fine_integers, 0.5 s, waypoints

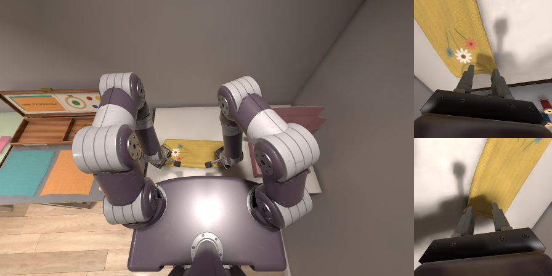R 303 -66 865, 30 15 -94, 77 54 33, 41. L 303 213 859, 25 3 -97, -81 55 -20, 40. Base. Head 0 62. Camera 6 1 1650, 47 0 -88, 0 -100 0
30329,-6647,86490,13550,25824,3995,4051,30293,21301,85925,-13858,25477,-1410,4001,0,0,0,-16,10807

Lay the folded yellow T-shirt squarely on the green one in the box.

35383,-3833,89051,6525,27910,3142,4051,34555,20291,89034,-6846,29191,-361,4001,15,5,5,-15,10805
